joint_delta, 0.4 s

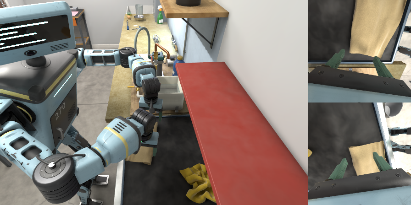R joints 112 33 -98 92 -84 86 -30, 512 -168 60, -1 0 -100, -100 5 1, 78. L joints 106 14 -89 79 90 -91 -29, 519 38 61, 0 0 -100, -100 7 0, 86. Torso joints 482. Base. Camera 590 -599 746, -6 74 -67, 100 9 0

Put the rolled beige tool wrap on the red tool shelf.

R494500498500495495503498 L494500497498495505498494 B500500500
